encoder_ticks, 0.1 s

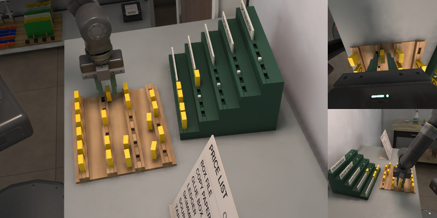R joints 15 41 113 0 26 -80, 389 -154 48, 0 0 -100, 91 -42 0, 26. Torso joints 527. Base. Camera 49 -1020 901, 36 60 -72, 82 -57 -6
2216,2509,3334,2047,2349,1136,26,527,0,0,2048

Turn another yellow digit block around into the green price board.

2216,2510,3334,2047,2349,1136,0,527,0,0,2048
